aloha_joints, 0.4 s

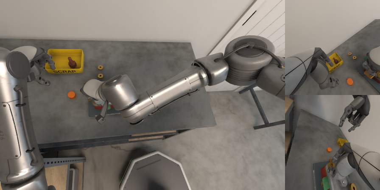R joints 72 6 -95 84 32 -55 77, 557 242 951, -1 0 -100, 78 63 -1, 6, tips 17 38 132, 16 72 134, 7 48 67, -11 47 60. L joints 24 29 3 103 42 -89 -2, 656 362 1049, -2 -10 -99, -94 33 -1, 29, tips 13 -20 134, 16 -82 136, 7 -47 80, -11 -44 71. Torso joints 885. Base. Camera 329 208 1506, 33 -26 -91, -33 -93 15
[0.424, 0.509, 0.061, 1.805, 0.739, -1.555, -0.038, 0.28, 0.013, -0.020, 0.134, 0.016, -0.082, 0.136, 0.007, -0.047, 0.080, -0.011, -0.044, 0.071, 1.251, 0.098, -1.656, 1.465, 0.555, -0.964, 1.340, 0.06, 0.017, 0.038, 0.132, 0.016, 0.072, 0.134, 0.007, 0.048, 0.067, -0.011, 0.047, 0.060, 0.885, 0.000, 0.000, 0.000]

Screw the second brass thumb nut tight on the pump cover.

[0.425, 0.509, 0.060, 1.803, 0.738, -1.554, -0.038, 0.28, 0.014, -0.019, 0.134, 0.016, -0.082, 0.136, 0.007, -0.047, 0.080, -0.011, -0.044, 0.070, 1.214, 0.040, -1.613, 1.435, 0.504, -1.161, 1.520, 0.00, 0.023, 0.086, 0.100, 0.030, 0.013, 0.094, 0.007, 0.048, 0.067, -0.011, 0.047, 0.060, 0.885, 0.000, 0.000, 0.000]
